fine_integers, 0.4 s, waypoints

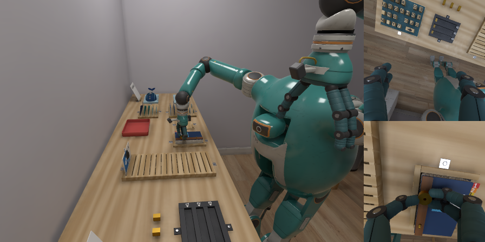R 366 -370 45, -1 -1 -100, -6 -100 1, 14, tips 0 -17 129, 12 16 131, -12 13 130. L 328 292 406, 0 0 -100, 0 -100 0, 126, tips 0 75 145, 12 -74 147, -12 -74 147. Base. Camera 707 560 580, -31 -86 -40, -94 34 0
36628,-37005,4487,31343,-950,-207,1445,0,-1705,12897,1151,1567,13051,-1152,1332,13048,32805,29218,40637,-31414,-6,8,12610,0,7515,14544,1152,-7406,14654,-1152,-7406,14654,0,0,0

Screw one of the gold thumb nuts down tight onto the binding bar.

36653,-36963,4479,27594,-14725,-222,49,0,-1107,12665,1152,1032,12847,-1151,891,12839,32790,29201,40663,-31412,1,-2,12610,0,7515,14544,1151,-7406,14654,-1152,-7406,14654,4,38,3
